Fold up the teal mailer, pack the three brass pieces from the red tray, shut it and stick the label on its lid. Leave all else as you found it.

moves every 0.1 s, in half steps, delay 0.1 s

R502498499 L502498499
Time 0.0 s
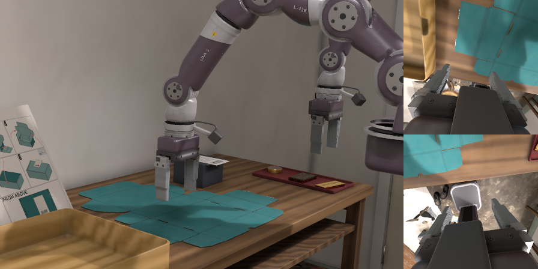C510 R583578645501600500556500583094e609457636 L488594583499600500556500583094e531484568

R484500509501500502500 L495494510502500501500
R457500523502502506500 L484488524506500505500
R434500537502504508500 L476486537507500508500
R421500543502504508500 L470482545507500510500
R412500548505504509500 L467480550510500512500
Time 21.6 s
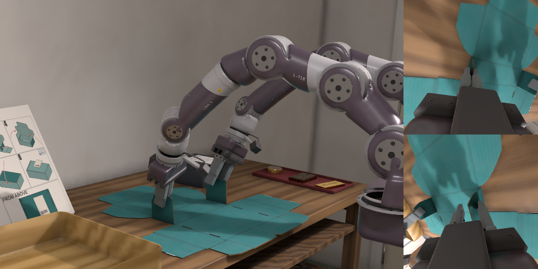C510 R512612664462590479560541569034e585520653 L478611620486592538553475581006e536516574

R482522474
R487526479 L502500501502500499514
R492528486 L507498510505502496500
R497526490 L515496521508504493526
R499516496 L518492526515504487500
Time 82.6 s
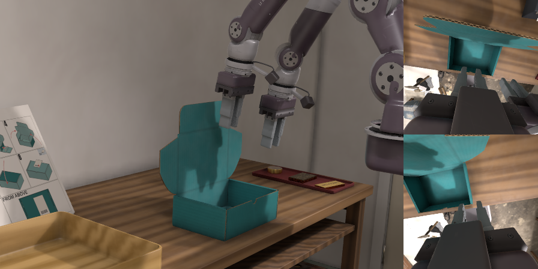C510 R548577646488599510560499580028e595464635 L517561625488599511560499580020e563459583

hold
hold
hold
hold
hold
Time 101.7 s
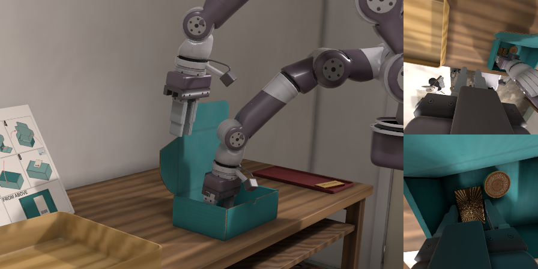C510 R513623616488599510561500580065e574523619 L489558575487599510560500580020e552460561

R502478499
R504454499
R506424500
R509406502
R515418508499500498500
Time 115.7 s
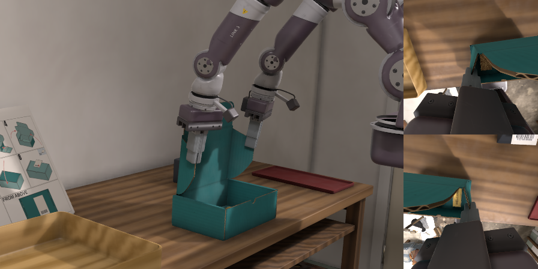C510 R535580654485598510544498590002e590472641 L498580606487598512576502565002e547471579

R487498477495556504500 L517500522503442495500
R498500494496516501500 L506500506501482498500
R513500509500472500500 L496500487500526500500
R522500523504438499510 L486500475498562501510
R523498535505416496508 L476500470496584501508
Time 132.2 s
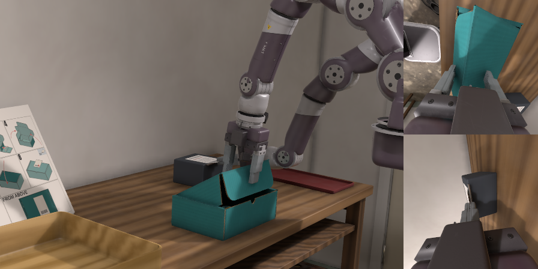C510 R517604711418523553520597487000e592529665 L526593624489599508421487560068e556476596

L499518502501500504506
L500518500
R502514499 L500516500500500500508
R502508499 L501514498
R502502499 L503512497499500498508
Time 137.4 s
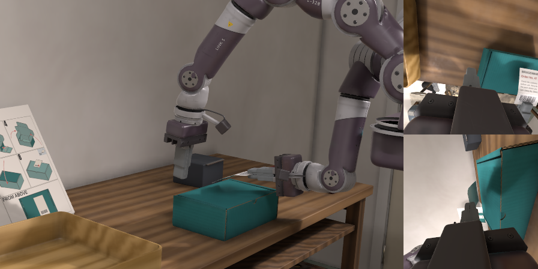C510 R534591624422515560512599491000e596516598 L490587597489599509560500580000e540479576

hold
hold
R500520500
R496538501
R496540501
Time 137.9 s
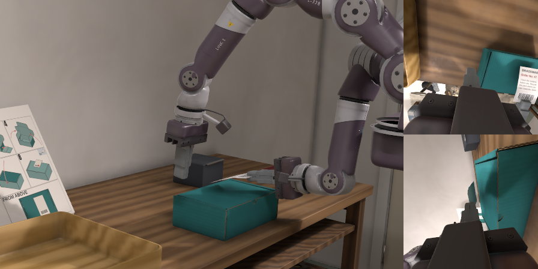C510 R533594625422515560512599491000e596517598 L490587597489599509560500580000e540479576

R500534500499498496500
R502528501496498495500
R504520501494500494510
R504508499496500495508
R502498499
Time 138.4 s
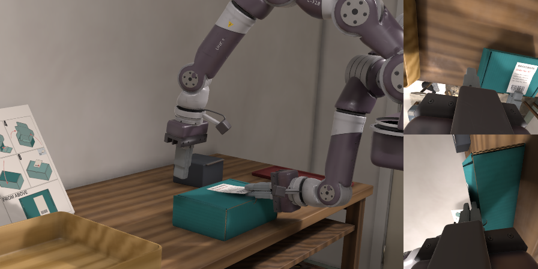C510 R533602625422519560515598488006e595524599 L490587598489599508560500580000e540479576

Re488492495
Re481492491
Re481494491
R502498501500500500505e483494491
R502494501e488492495
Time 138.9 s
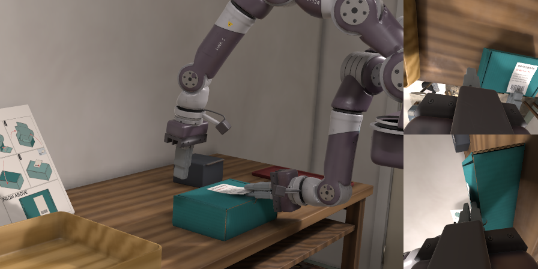C510 R533602625422520560516598488007e591523597 L490588597489599508560500580000e539479576

R504492499
R508494498
R511494497 L505498503
R519492492 L515500521501500498500
R527490492 L525504542503502495500
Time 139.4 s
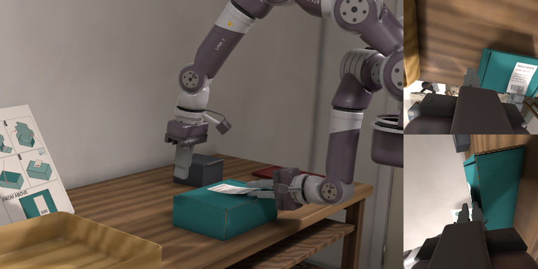C510 R534600624422520559516598488012e591521595 L490588598490599509560499580000e539478577

R539480518 L542512571504502493500
R546470549500500500504 L556518594505502490500
R553468572 L565524604503502491500
R556468581500502500506 L567526603502502493500
R553466586498502499500 L570532600
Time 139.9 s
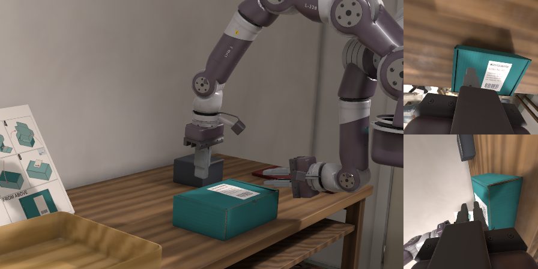C510 R546594634422521559517598488021e592514598 L504593621497599511562493578000e543482588

R548468590497502497506 L570540594
R543470594496500495500 L548542561
R540472597496500493506 L520540525
R534474592495502491500 L506526506
R530474585496502493507e493464609 Le500508500
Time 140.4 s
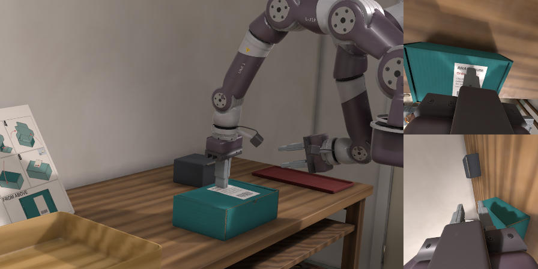C510 R557587657423527558521596484033e590504621 L515603638498599512562492578000e548491602

R526478572496500495500 L505494496
R519484557496500495500 L510484493
R514490533 L527484479
L542490466
L535506471
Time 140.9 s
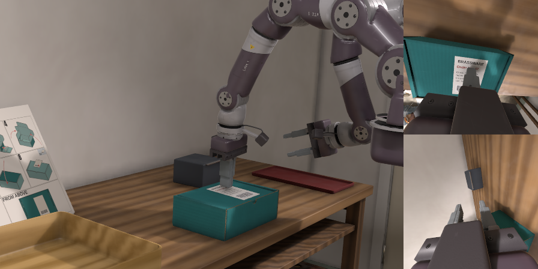C510 R563582675425534557527594479040e591496644 L520602635498599512562491578000e549488601

R499498498 L518518484
L505516496
hold
L504494499
L509484495
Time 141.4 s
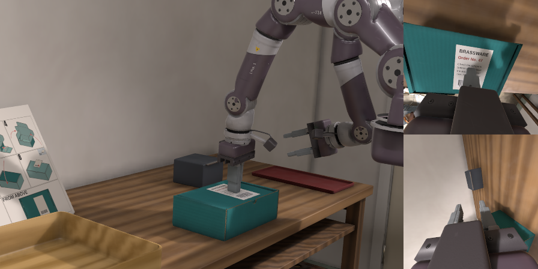C510 R563582674425533557527594480040e591496644 L523604632498599512562491578000e550487600

L526484482
L542492466
L537506472
L521518485
L506516494
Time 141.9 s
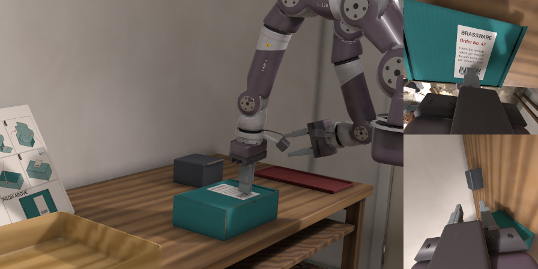C510 R563582674425533557527594480040e591496644 L530603626498599513562491578000e553483598

hold
L500492500
L500480500500500500510
L501464498500500500506
L498454494
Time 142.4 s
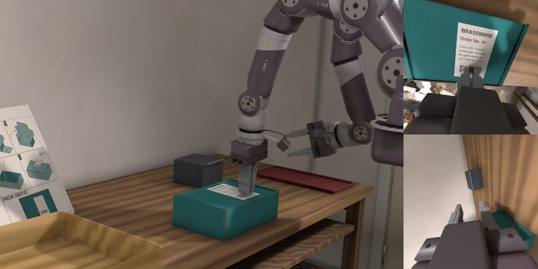C510 R563582674425534557527594480040e591496644 L530602626499599512562491578010e553483598

L487454479501500502500
L473460458499498502515
L459464435497498503500
L446466418497500505508
L438468406498500507500
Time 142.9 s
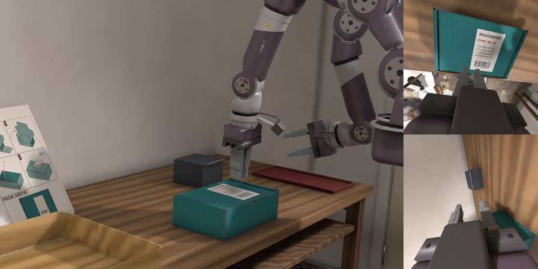C510 R563582674425533557527594480040e591496644 L525591617497599512561493579017e553473590

L434470399498500507508
L434472401496500507500
L438474406495498506507
L448478419497498505500
L460484437497500505500
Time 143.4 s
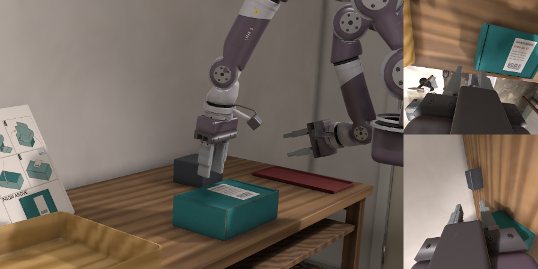C510 R563582674425533557527594480040e591496644 L505583589491599510561497579040e548468572

L476490463
hold
hold
L502498499
hold
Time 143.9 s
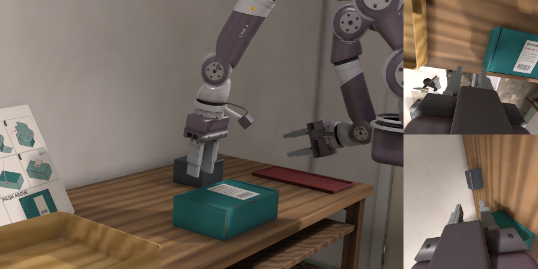C510 R563582674425533557527594480040e591496644 L501581582489599509561499579040e547468567

hold
hold
hold
hold
hold
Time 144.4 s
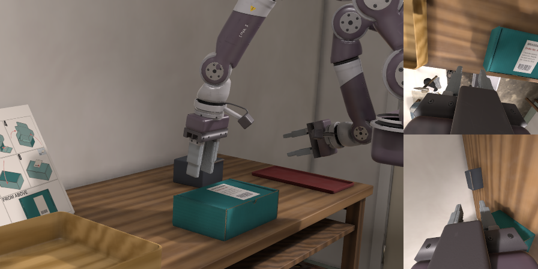C510 R563582674425533557527594480040e591496644 L501581582489599509561499579040e547468567

hold
hold
hold
hold
hold
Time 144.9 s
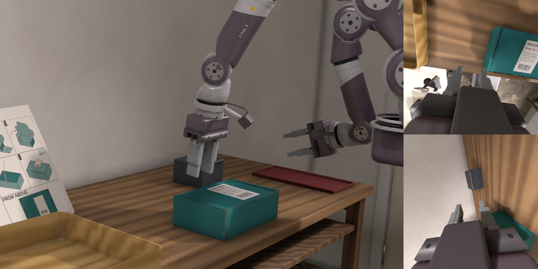C510 R563582674425533557527594480040e591496644 L501581582489599509561499579040e547468567

done
